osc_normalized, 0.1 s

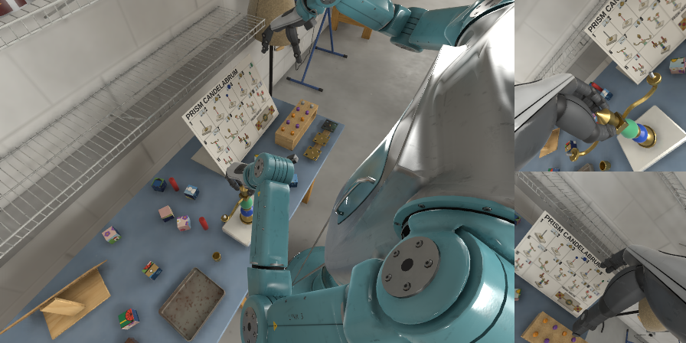R 479 -315 417, 0 0 -100, 100 0 0, 96, tips 15 -12 123, 21 106 124, 4 106 125. L 391 55 231, 1 1 -100, -100 8 -1, 25, tips 15 -24 125, 24 -64 126, 6 -64 125. Base. Camera 145 347 875, 31 -46 -83, -85 -52 -3

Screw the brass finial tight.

[0.000, 0.000, 0.000, 0.000, 0.000, 0.000, -1.00, 0.000, 0.000, 0.000, 0.000, 0.000, 0.000, 0.000, 0.000, 0.000, -0.003, 0.001, -0.003, 0.002, 0.002, -0.326, 0.83, 0.000, -0.027, -0.006, 0.000, 0.000, 0.000, 0.000, 0.017, -0.006, 0.000, 0.000, 0.000]
